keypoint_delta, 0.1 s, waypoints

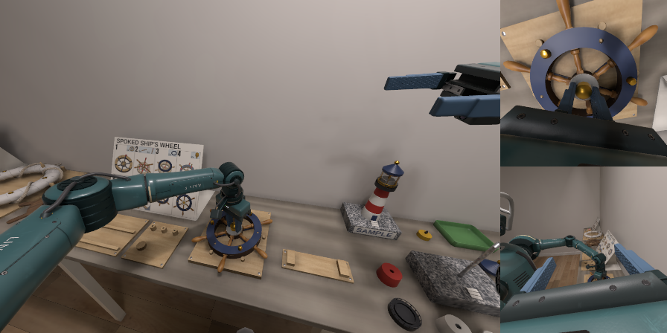R 238 30 260, -98 7 17, 16 -13 98, 110. L -55 470 394, 0 100 0, -78 0 62, 28. Base. Camera 516, 0 51 86, 100 0 0

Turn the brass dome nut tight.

R500501500 L499499500524500482481500517 B499500500
